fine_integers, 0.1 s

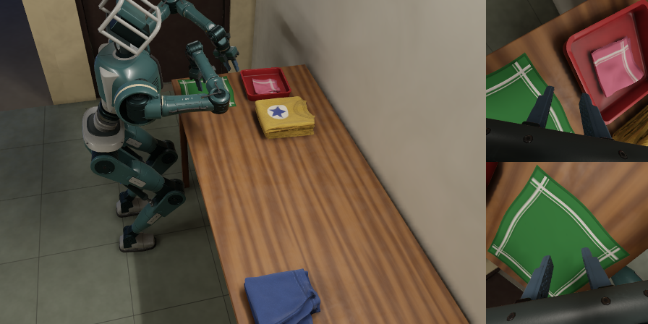R 354 69 99, 18 9 -98, -61 -77 -18, 42. L 522 173 100, 37 -2 -93, 69 -66 29, 38. Base. Camera 34 -1677 1384, 21 67 -71, 97 -25 5
35412,6895,9914,-28228,9840,-2055,4242,52190,17286,9982,26715,11965,5095,3803,0,0,0

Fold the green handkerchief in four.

32687,8048,9483,-29457,7765,-1657,4242,51905,16769,9977,27942,10542,4414,4203,0,2,0
